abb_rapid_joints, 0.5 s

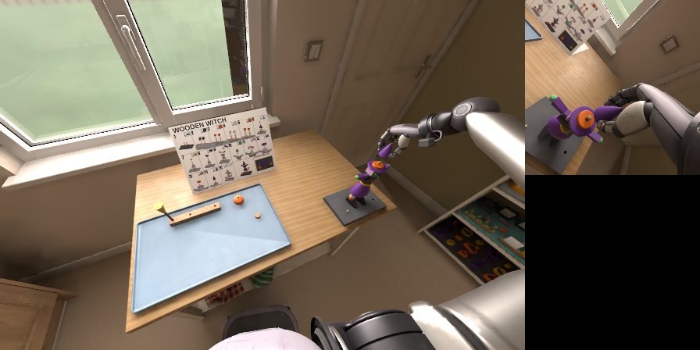R joints 161 71 17 74 -54 -59 -30, 502 -462 287, 1 1 -100, 97 26 1, 23, tips 12 20 105, 20 56 106, 5 55 105, -9 36 47. Torso joints 768. Base. Head -7 49. Camera 128 -13 658, 66 -8 -75, -13 -99 0
MoveAbsJ [160.7,71.2,17.1,73.5,-53.9,-58.7,-29.7], vmax, fine, tool0;
g_MoveTo 23.1;
Set_thumb [11.8,20.0,104.6];
Set_index [20.4,56.1,105.8];
Set_middle [4.7,55.4,105.1];
Set_ring [-9.1,36.0,46.6];
Set_torso [768.0];
Set_base [0.0,0.0,0.0];
Set_head [-7.4,48.6];

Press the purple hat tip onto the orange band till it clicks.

MoveAbsJ [159.0,71.7,17.4,72.0,-53.0,-58.5,-32.6], vmax, fine, tool0;
g_MoveTo 8.4;
Set_thumb [13.3,34.7,101.3];
Set_index [19.0,47.4,103.5];
Set_middle [4.6,49.8,103.0];
Set_ring [-9.1,36.0,46.5];
Set_base [0.1,-0.1,0.0];
